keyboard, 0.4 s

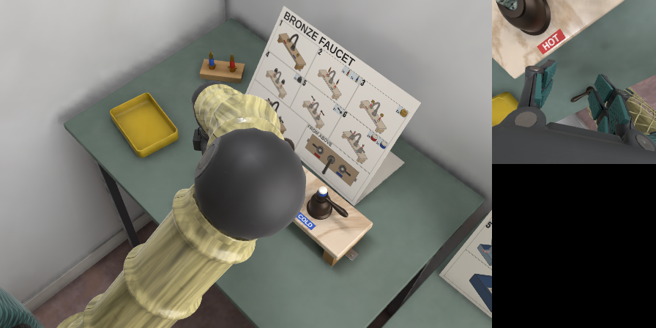R -71 1003 670, 0 100 0, -11 0 -99, 64. Camera 1129, -1 82 57, 100 1 0

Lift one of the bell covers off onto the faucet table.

> d53 r50 w49 q31
